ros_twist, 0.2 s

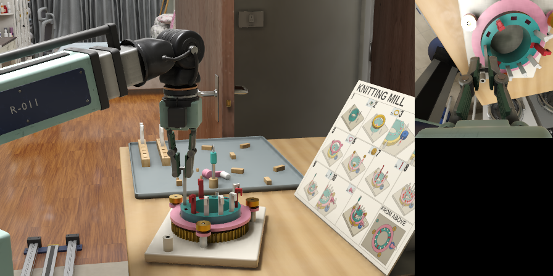R 540 -86 139, 0 0 -100, 55 -84 0, 12. Base. Camera -260 -863 479, 72 64 -24, 66 -75 -1

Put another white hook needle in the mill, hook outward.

twist: {linear: {x: -0.002, y: -0.002, z: -0.027}, angular: {x: 0.00, y: 0.00, z: 0.00}}
gripper: {position: 0.000}
cmd_vel: {linear: {x: 0.000, y: 0.000}, angular: {z: 0.00}}
